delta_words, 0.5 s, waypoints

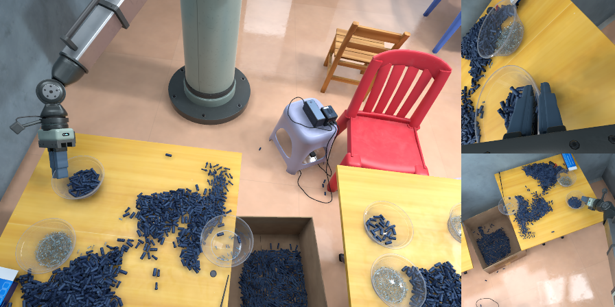R -416 778 408, 8 63 -77, -81 49 31, 10. Camera 1377, 6 84 53, 100 -7 0

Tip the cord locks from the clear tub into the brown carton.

R right 16 up 44 away 8 tipaway 0 close 2
